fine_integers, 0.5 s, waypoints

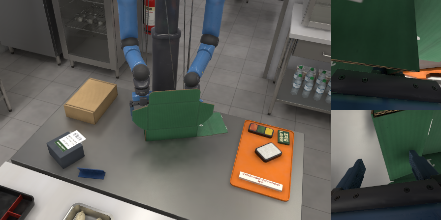R 468 -156 86, 27 3 -96, -6 100 2, 94. L 476 91 27, 56 4 -83, -6 100 0, 6. Base. Camera 1594 -185 1111, -75 9 -66, 9 100 3
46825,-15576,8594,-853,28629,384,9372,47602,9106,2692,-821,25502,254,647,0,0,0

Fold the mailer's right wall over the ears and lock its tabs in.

48041,-15468,3654,-888,27876,222,5372,47625,9079,2473,-832,25513,300,5,3,-7,-1
